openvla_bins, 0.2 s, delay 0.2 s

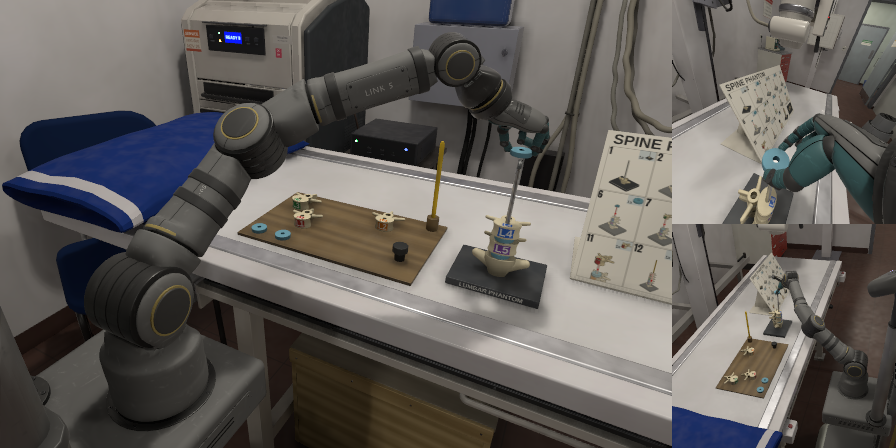R 314 -127 759, 25 50 83, 89 22 -41, 19, tips 13 17 104, 13 59 105, 6 38 53. Base. Camera 515, 1 -88 -47

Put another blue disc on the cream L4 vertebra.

129 133 129 126 128 128 12 128 128 128 128 128 128 128 128 128 128 128 128
